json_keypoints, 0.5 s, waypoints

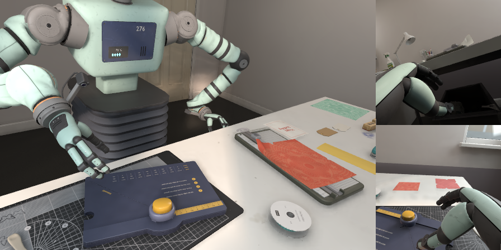R 513 -240 872, 30 60 -74, 92 -38 7, 71, tips 12 -3 104, 18 80 106, 3 81 105. L 283 319 672, 69 -28 -67, -71 -40 -57, 38, tips 12 -14 105, 18 -64 105, 3 -64 105. Camera 911 -357 1143, -70 56 -43, 60 80 7
{"right": {"points": [476.5, -311.2, 961.3, 471.2, -222.2, 869.2, 554.7, -256.9, 875.3], "thumb": [12.2, -2.6, 104.4], "index": [18.2, 80.2, 105.5], "middle": [3.3, 81.1, 105.4]}, "left": {"points": [199.7, 353.0, 752.2, 262.0, 307.6, 655.9, 303.2, 330.8, 688.8], "thumb": [12.3, -14.1, 104.7], "index": [17.8, -64.4, 105.0], "middle": [3.4, -64.3, 105.1]}}

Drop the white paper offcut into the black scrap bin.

{"done": true}
